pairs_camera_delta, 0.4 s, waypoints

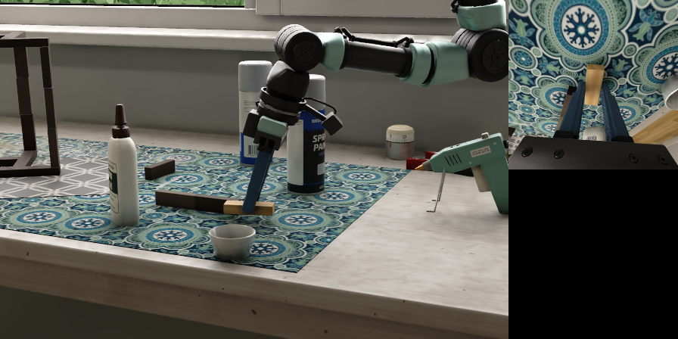R -5 48 1285, -28 92 28, -17 24 -96, 23. Camera 389, -1 -97 -24

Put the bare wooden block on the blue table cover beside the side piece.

position x=+1 y=+15 z=+4 rotation rx=-0.2 ry=+0.1 rz=-0.4 grip=-23
